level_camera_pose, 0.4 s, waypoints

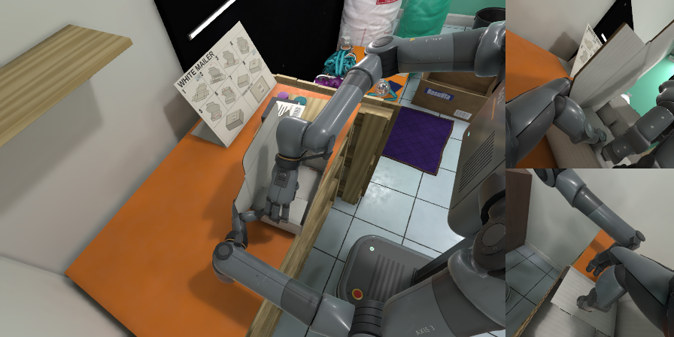R 0 674 335, 1 100 1, -44 1 -90, 54, tips 17 14 124, 27 82 125, 6 85 125, -16 86 121. L -72 698 382, 79 16 59, 60 0 -80, 66, tips 21 -7 124, 28 -94 126, 6 -83 125, -16 -85 121. Camera 1641, -12 81 57, 99 14 0
R500669334501600501456501410054t500500500i500500500m500500500r500500500 L482675345579516559560500420066t500500500i500500500m500500500r500500500

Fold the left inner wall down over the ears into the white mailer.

R499678331500600500456500410060t500494500i500502500m500499500r501499500 L482675345579516559560500420060t497497500i500501499m500505499
